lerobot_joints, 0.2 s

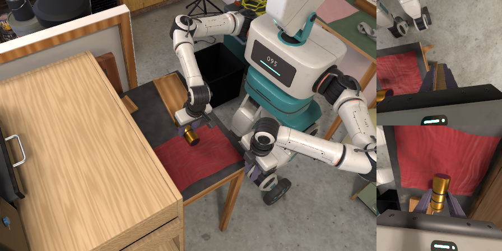R joints 105 10 -103 80 -79 93 -16, 488 -64 84, 2 -21 -98, 99 -10 5, 48. L joints 104 52 -94 109 -80 94 -130, 430 230 108, 0 0 -100, 13 99 0, 26. Torso joints 310. Base. Camera 906 488 1064, -36 -47 -81, -80 60 1
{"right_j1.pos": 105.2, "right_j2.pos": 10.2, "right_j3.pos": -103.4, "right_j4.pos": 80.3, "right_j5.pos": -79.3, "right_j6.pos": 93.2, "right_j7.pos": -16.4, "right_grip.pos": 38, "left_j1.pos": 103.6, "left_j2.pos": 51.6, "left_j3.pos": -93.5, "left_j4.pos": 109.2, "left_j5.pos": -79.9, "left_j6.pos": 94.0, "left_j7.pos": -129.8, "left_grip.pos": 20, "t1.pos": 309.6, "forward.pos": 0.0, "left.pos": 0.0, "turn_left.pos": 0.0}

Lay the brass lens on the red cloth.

{"right_j1.pos": 103.9, "right_j2.pos": 3.3, "right_j3.pos": -102.1, "right_j4.pos": 74.2, "right_j5.pos": -77.1, "right_j6.pos": 94.8, "right_j7.pos": -14.5, "right_grip.pos": 22, "left_j1.pos": 103.7, "left_j2.pos": 51.6, "left_j3.pos": -93.5, "left_j4.pos": 109.2, "left_j5.pos": -79.8, "left_j6.pos": 94.0, "left_j7.pos": -129.8, "left_grip.pos": 20, "t1.pos": 309.7, "forward.pos": -0.1, "left.pos": 0.0, "turn_left.pos": 0.0}
